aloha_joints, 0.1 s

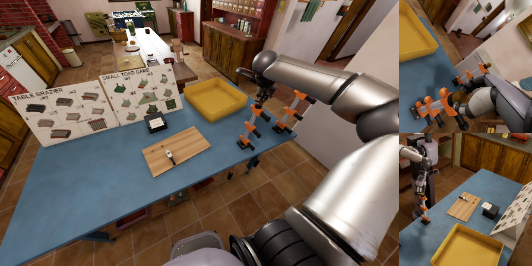R joints 148 52 32 87 -95 -84 87, 522 -398 321, -1 1 -100, 38 -93 -1, 23, tips 13 22 104, 20 57 105, 5 57 105, -9 36 47. Torso joints 828. Base. Head -15 49. Camera 127 -23 659, 64 -17 -75, -26 -97 0
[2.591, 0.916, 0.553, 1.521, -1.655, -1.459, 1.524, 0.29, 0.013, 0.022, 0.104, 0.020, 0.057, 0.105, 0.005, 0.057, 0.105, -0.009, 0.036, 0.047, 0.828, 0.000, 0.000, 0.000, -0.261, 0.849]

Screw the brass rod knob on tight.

[2.465, 0.739, 0.542, 1.317, -1.509, -1.646, 1.867, 0.10, 0.014, 0.032, 0.102, 0.019, 0.052, 0.104, 0.005, 0.053, 0.104, -0.009, 0.036, 0.048, 0.828, 0.000, 0.000, 0.000, -0.261, 0.848]
